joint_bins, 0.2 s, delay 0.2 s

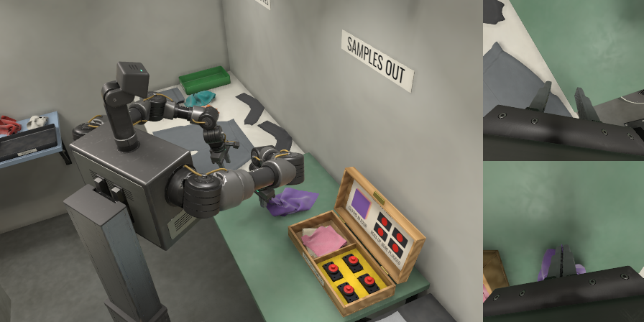R joints 71 12 -104 76 -62 -17 -16, 540 -93 71, 10 7 -99, 22 97 9, 2. L joints 78 19 -103 77 -64 -19 73, 606 164 132, 23 0 -97, -94 -28 -22, 46. Torso joints 925. Base. Camera -523 -954 1376, 59 53 -61, 61 -79 -9

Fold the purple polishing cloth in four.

127 128 129 132 127 128 130 0 129 125 126 126 127 128 123 107 128 128 128 128
